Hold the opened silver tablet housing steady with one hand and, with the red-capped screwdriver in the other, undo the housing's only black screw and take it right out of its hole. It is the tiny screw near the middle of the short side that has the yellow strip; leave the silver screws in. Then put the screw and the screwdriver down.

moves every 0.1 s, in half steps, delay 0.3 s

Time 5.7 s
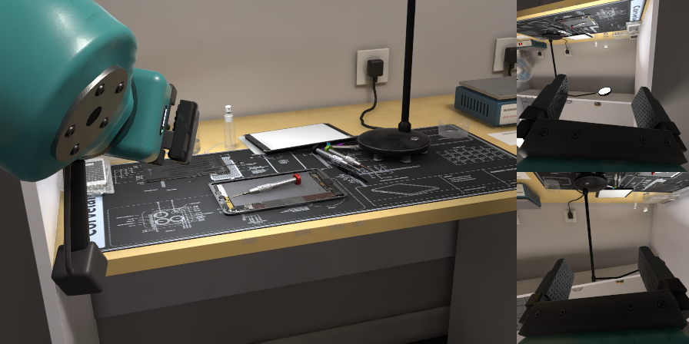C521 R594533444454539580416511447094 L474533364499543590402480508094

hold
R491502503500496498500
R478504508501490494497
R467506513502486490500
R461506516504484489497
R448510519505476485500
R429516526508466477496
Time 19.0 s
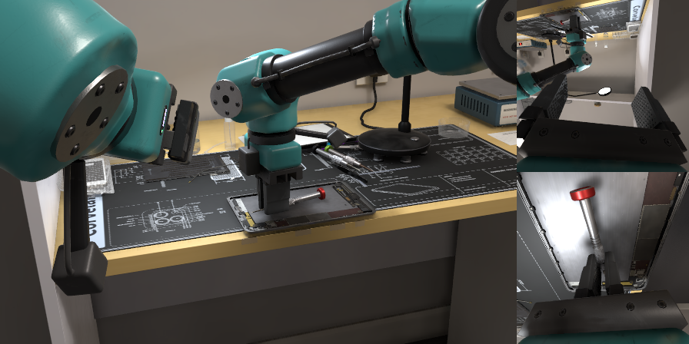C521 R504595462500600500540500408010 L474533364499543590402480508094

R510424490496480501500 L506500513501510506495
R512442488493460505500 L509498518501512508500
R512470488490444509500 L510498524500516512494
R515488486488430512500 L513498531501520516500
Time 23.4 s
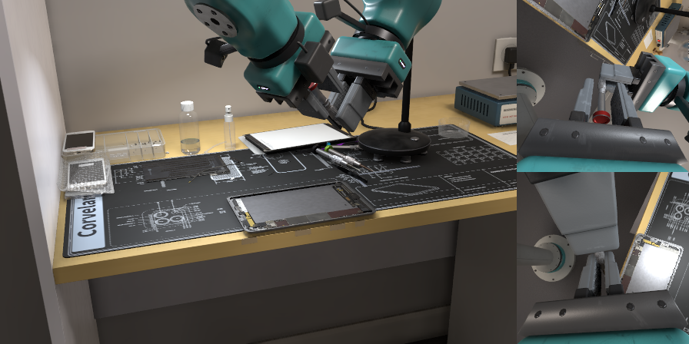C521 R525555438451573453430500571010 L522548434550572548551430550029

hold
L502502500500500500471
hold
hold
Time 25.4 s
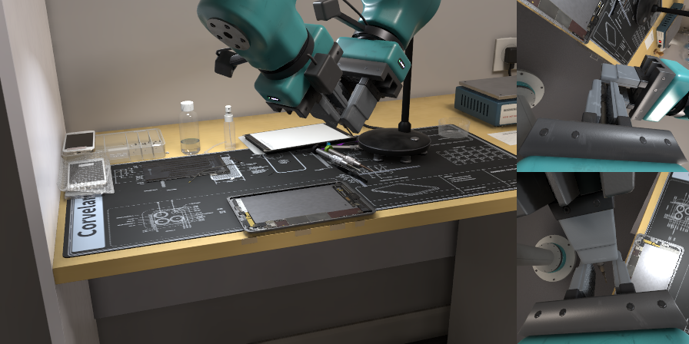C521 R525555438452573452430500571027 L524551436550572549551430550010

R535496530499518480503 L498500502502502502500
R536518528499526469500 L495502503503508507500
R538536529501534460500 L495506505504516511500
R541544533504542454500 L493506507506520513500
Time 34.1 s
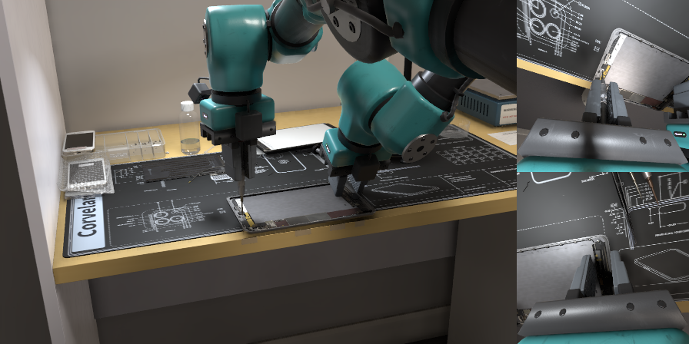C521 R533593477488588546597500526024 L493580456500600500585500552010

L500510498500394500500
L500510498500394500500
L500510498500394500500
L502510498500394500500
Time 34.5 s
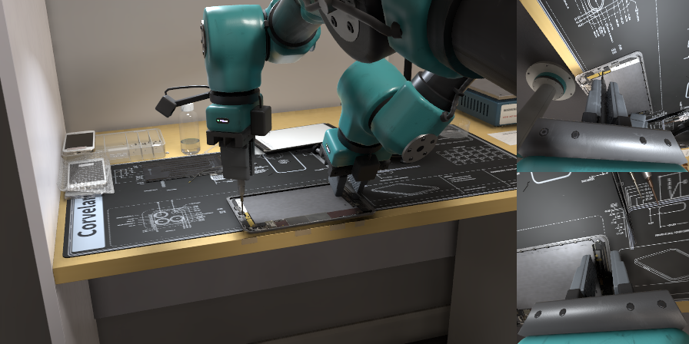C521 R533593477488588546597500526024 L493580456500600500524500597010

L502510498500396500500
L502510498500396500500
L502510498500396500500
L502510498500396500500
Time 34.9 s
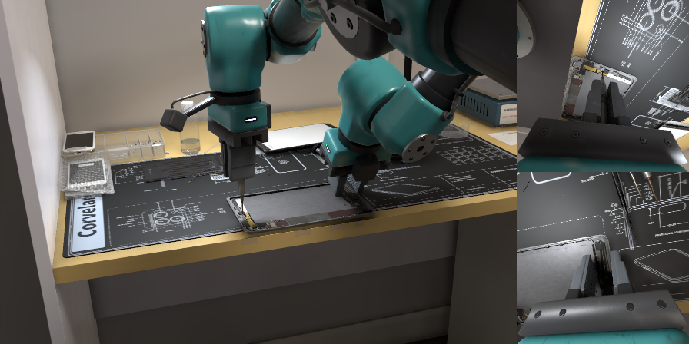C521 R533593477488588546597500526024 L493580456500600500449500586010

L502504498500422500500
L500498498500464500500
L500494500500516500500
L500494502500566500500
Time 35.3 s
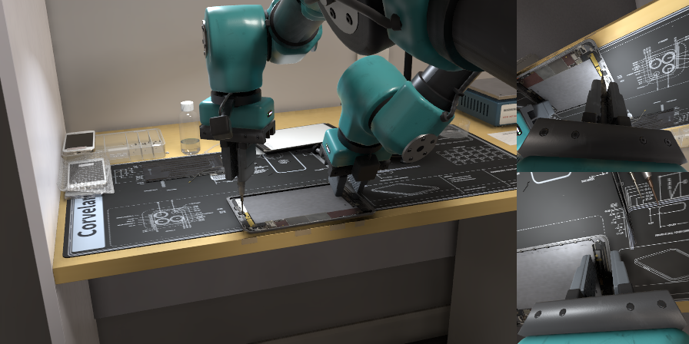C521 R533593477488588546597500526024 L493580455500600500406500535010

L500496502500596500500
L498500500500604500500
L498500500500602500500
L498500502500604500500
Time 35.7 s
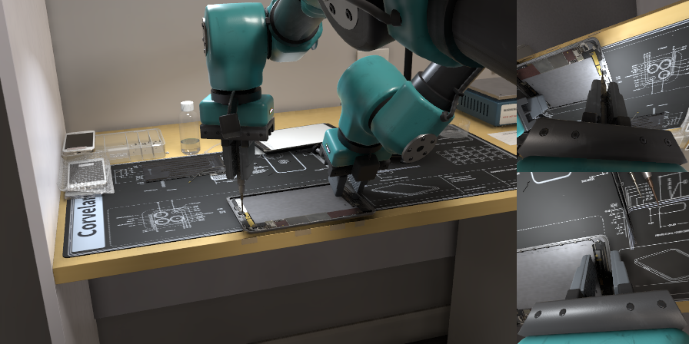C521 R533593477488588546597500526024 L493580455500600500405500533010

L500500502500606500500
L500500502500606502500
L500498502500604502500
L502500502500602500500
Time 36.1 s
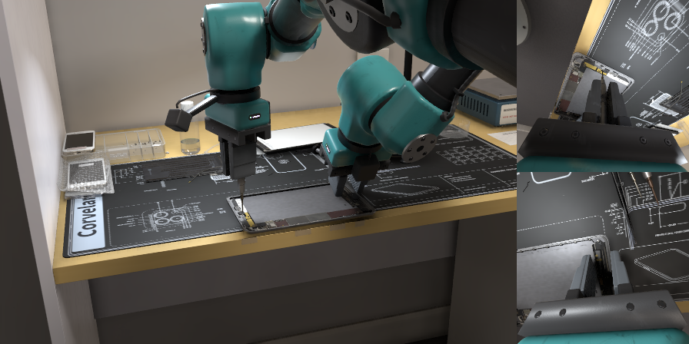C521 R533593477488588546597500526024 L493580455500600500455500589010

L502500502500602500500
L500500502500604500500
L500498502500604500500
L502500500498604500500
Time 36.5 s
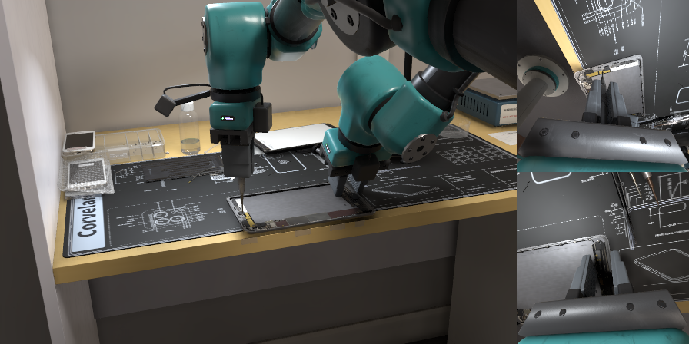C521 R533593477488588546597500526024 L493580456500600500531500595010

L502500500500604500500
L502500500500606500500
L502498500500606502500
L502500500500608502500
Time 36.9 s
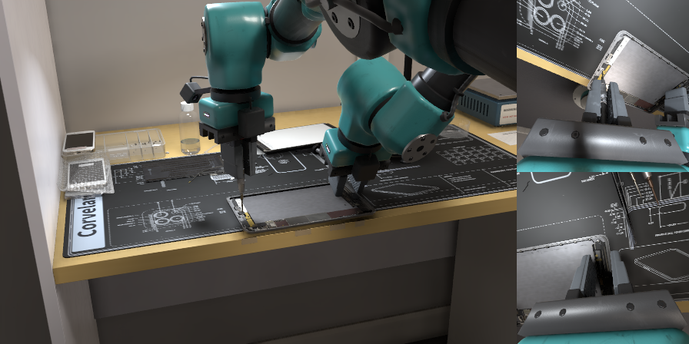C521 R533593477488588546597500526024 L493580456500600500588500547010

L502500500500608500500
L500500498500606500500
L502500498500610500500
L500500498500608500500
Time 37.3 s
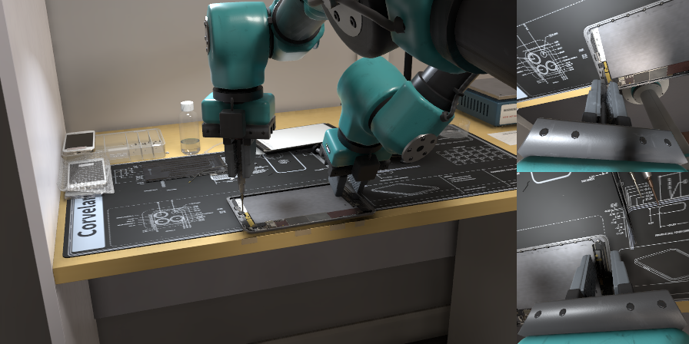C521 R533593477488588546597500526024 L494580456500600500595500469010

L500500498500608500500
L500500498500606500500
L500500498500604500500
L500500498500604502500
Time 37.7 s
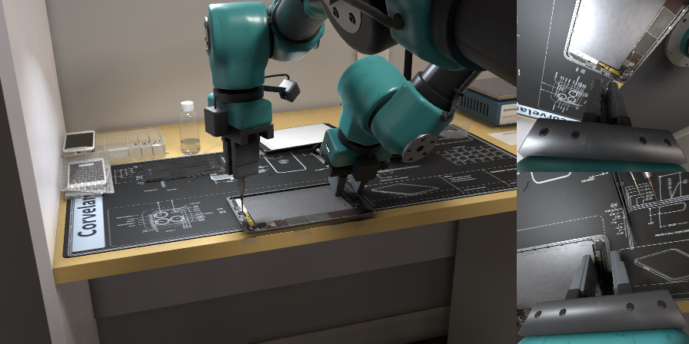C521 R533593477488588546597500526024 L494580456500600500543500410010

L498500498500604502500
L500500500500604500500
L498500500500604500500
L498500500500596500500
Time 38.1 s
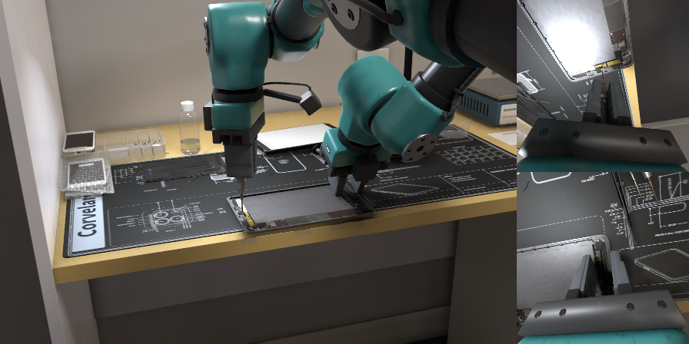C521 R533593477488588546597500526024 L494580455500600500467500406010

L498506500500558500500
L500510500500520500500
L500508498
hold
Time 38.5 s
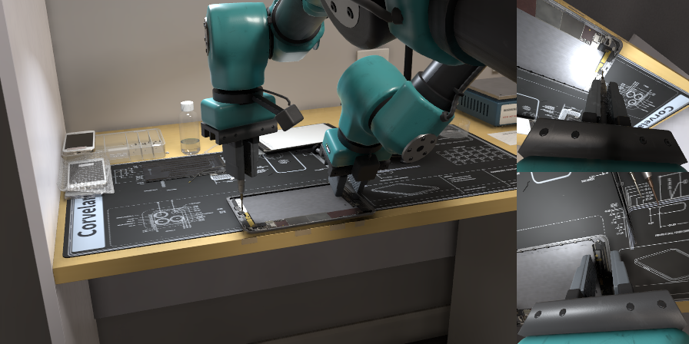C521 R533593477488588546597500526024 L494580455500600500411500454010

hold
L502508500498456500500
L502510500498414500500
L502512500500398500500
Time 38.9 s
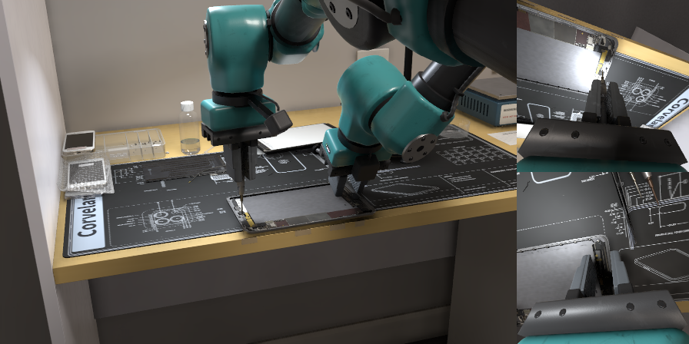C521 R533593477488588546597500526024 L494580455500600501407500463010

L502512500500394500500
L502512500500392500500
L502512502500390500500
L502512502500390500500
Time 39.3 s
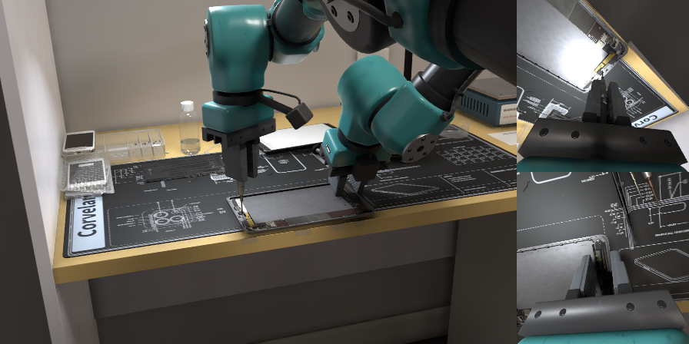C521 R533593477488588546597500526024 L494580455500600500436500423010

L502512502500388498500
L500512502500390498500
L500512502500388498500
L500512500500390500500
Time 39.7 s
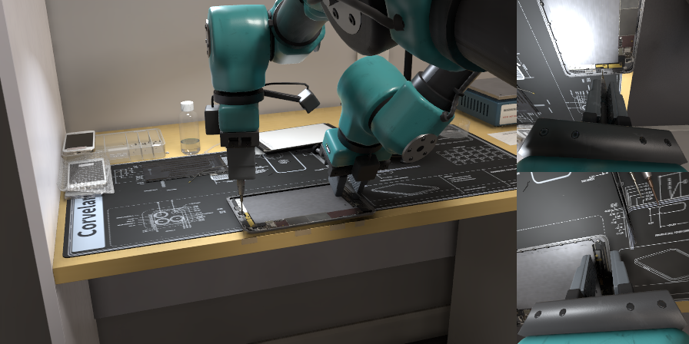C521 R533593477488588546597500526024 L494580456499600500510500401010

L500512500500388500500
L498512500500388500500
L498512500500390498500
L498512500500392498500
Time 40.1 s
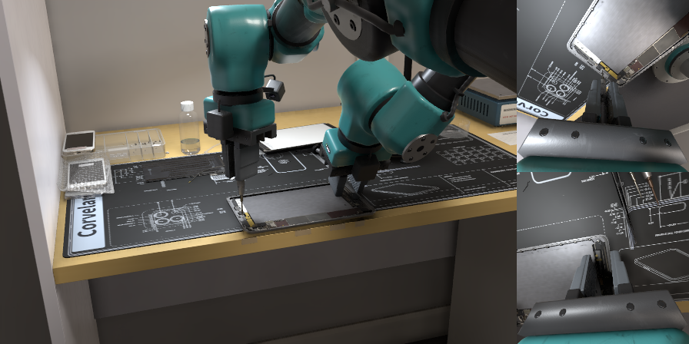C521 R533593477488588546597500526024 L494580456500600500579500439010

L498512500500392500500
L498512498500392500500
L498512498500394500500
L498512498500396500500
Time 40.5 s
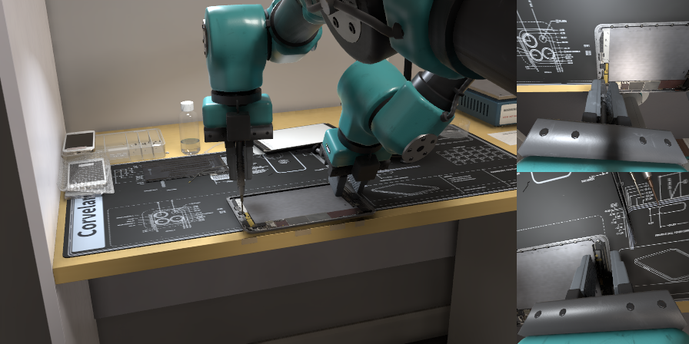C521 R533593477488588546597500526024 L493580456500600500599500515010

L500512498500396500500
L500512498500396500500
L500512498500392500500
L500512498500396500500
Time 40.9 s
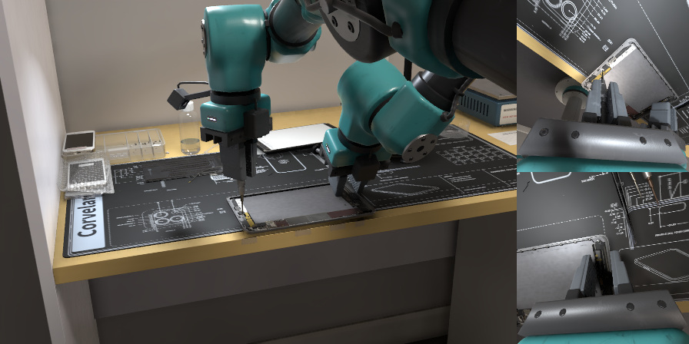C521 R533593477488588546597500526024 L493580456500600500559500581010

L501512496500394500500
L501512496500394500500
L500512498500394500500
L502512498498394500500
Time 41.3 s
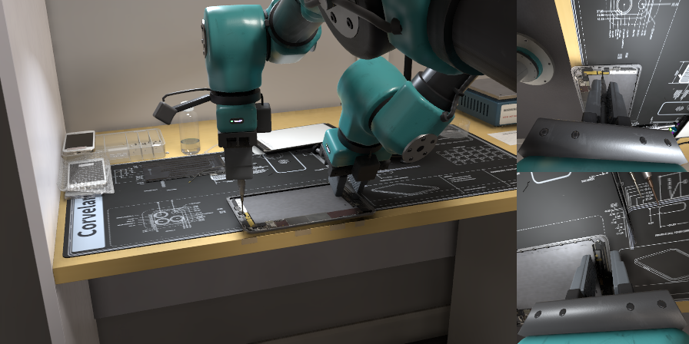C521 R533593477488588546597500526024 L493580456500600500486500599010

L502512498500394500500
L502512498500394500500
L502506498500422500500
L502498498500462500500
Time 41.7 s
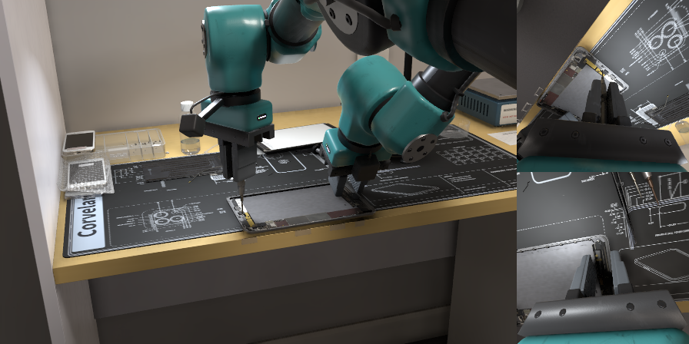C521 R533593477487588546597500526024 L493580455500600500421500561010

L500494498500516500500
L498494500498566500500
L498498502500594500500
L500500502500602500500
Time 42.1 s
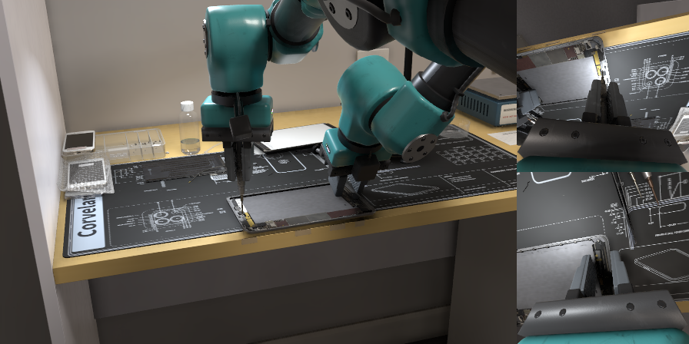C521 R533593477487588546597500526024 L493580455500600500401500511010

L500500502500604500500
L500500502500606500500
L498500502500606500500
L498498502500604500500
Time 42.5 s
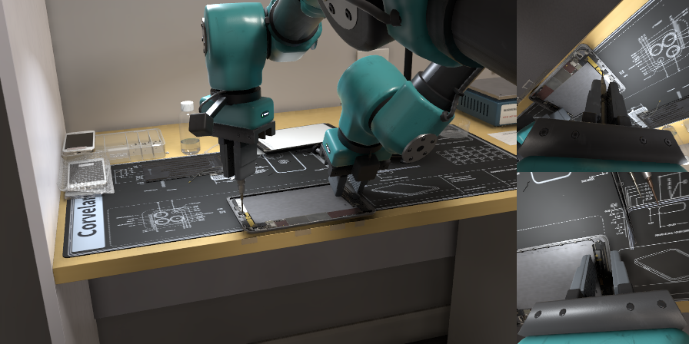C521 R533593477488588546597500526024 L493580455500600500425500566010

L500500502500604500500
L502500502500604502500
L502500502500602502500
L502498502500604500500
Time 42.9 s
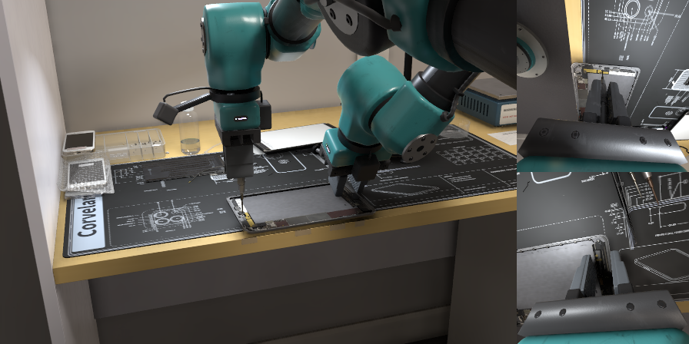C521 R533593477488588546597500526024 L493580456500600500493500600010

L500500500500602500500
L502500500500604500500
L502500500500604500500
L502500500500604500500
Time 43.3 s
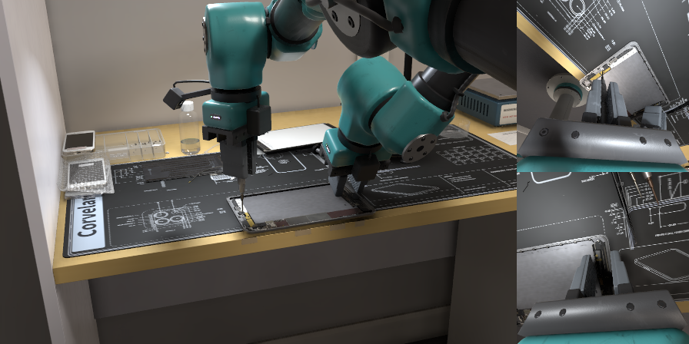C521 R533593477487588546597500526024 L493579456500600500564500576010

L502500500500608502500
L502498500500606502500
L502500500498608500500
L500500498498610500500
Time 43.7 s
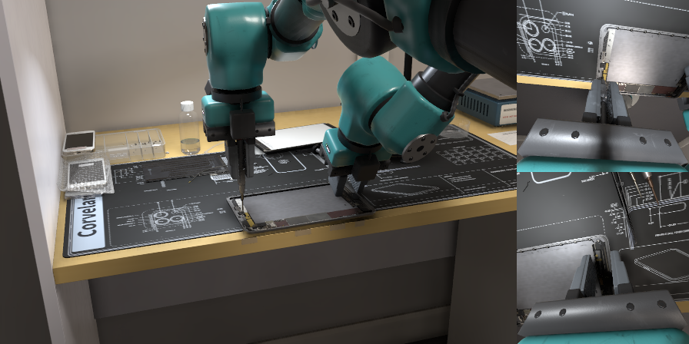C521 R533593477487588546597500526024 L494580456500600500600500509010

L502500498500610500500
L500498498502608500500
L500500498500606500500
L500500498500606500500
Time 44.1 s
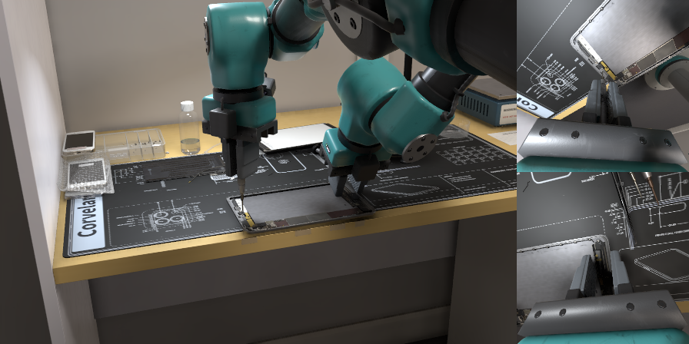C521 R533593477488588546597500526024 L494580456500600499576500434010

L502502498500606500500
L500500498500604500500
L498500498500604502500
L498500498500604500500
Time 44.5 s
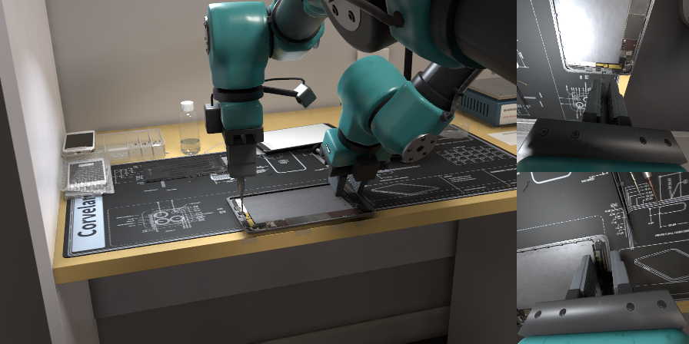C521 R533593477488588546597500526024 L494579456500600500505500400010

L498500500500604500500
L498500500500596500500
L500506500500560500500
L500510500500522500500
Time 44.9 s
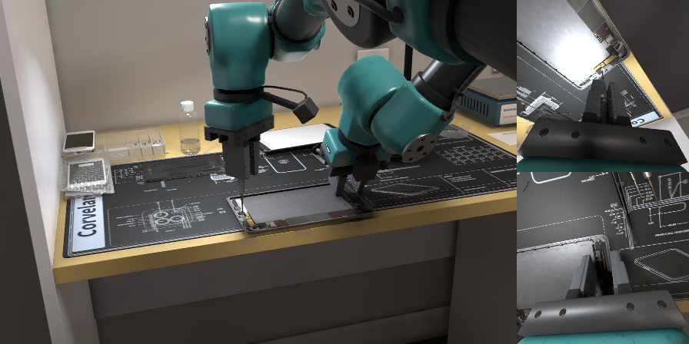C521 R533593477488588546597500526024 L494580455500600500434500425010

L500508500
hold
hold
L500506500500456500500
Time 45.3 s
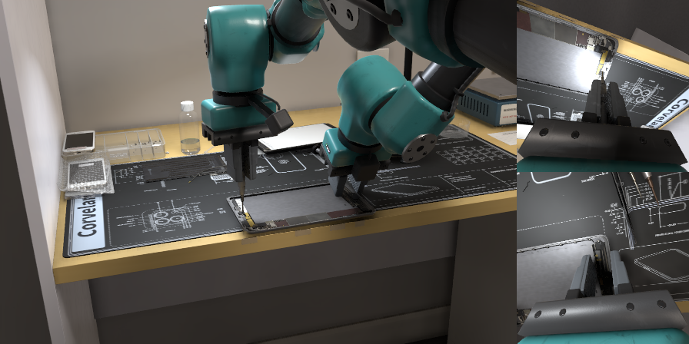C521 R533593477488588546597500526024 L494580455500600500407500463010

L500506500500414500500
L500506502500396500500
L500506502500394500500
L502506500500394500500
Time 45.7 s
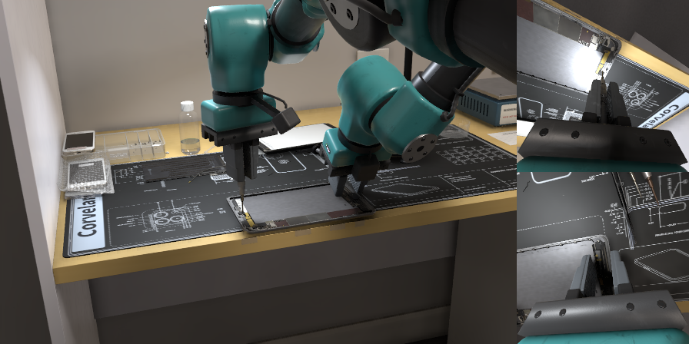C521 R533593477488588546597500526024 L494580455500600500417500444010

L502506500500394500500
L500506502498396500500
L500506502498394500500
L500506500500392500500
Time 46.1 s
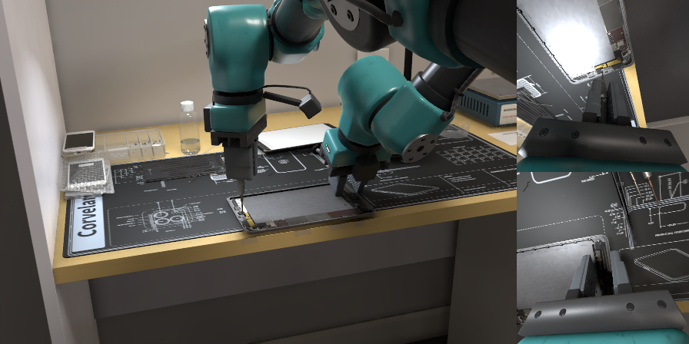C521 R533593477488588546597500526024 L494580456500600501479501402010

L500506500500390500500
L498506500500390500500
L498506500498390500500
L498506500500388500500
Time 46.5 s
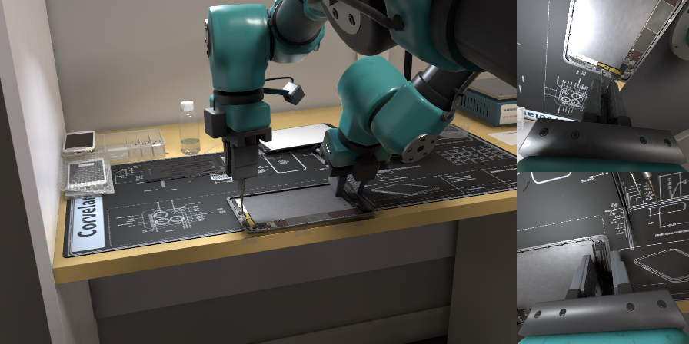C521 R533593477488588546597500526024 L494580456500600501554501416010

L498506500500390500500
L498506500500394498500
L498506500500394498500
L498506498500392500500
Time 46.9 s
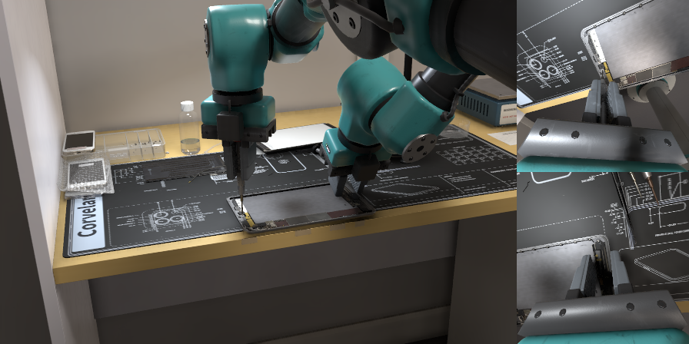C521 R533593477488588546597500526024 L494580456500600500598501481010

L500506498500394500500
L500506498500392500500
L500506498500394500500
L500506498500396498500
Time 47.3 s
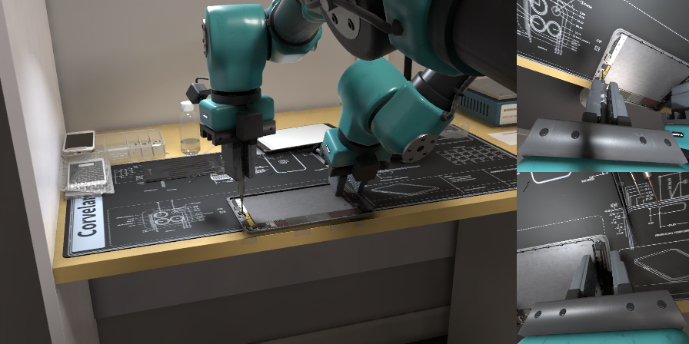C521 R533593477487588546597500526024 L493580456500600500583500555010

L500506498500394498500
L500506498500394498500
L500506498500394500500
L500506498500396500500
